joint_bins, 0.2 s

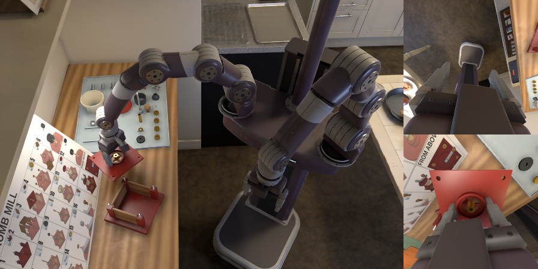R joints 48 47 27 70 1 34 43, 380 -537 147, 3 -2 -100, -100 2 -3, 69. L joints -25 7 16 117 0 40 25, 346 56 337, 0 0 -100, 0 -100 0, 94. Torso joints 880. Base. Camera 883 174 1292, -53 -33 -78, -53 85 0

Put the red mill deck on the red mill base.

104 131 125 124 126 134 122 158 128 128 128 128 128 128 128 255 128 128 128 128
